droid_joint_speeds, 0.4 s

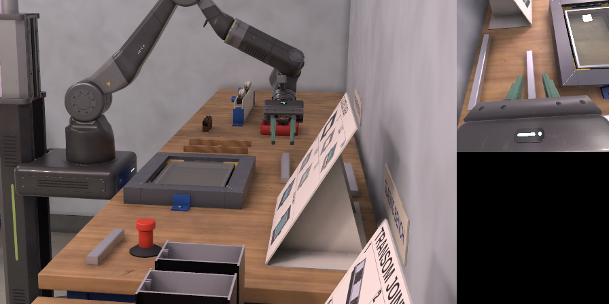R joints -4 49 67 132 -73 110, 637 -75 91, 4 -71 -71, -100 -5 0, 40. Torso joints 413. Base. Camera 731 -1943 495, -13 96 -23, 99 13 1

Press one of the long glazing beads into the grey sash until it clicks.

[-0.09, 0.06, -0.09, 0.03, -0.07, 0.04, 0.63, 0.000, 0.000, 0.000, 0.000]
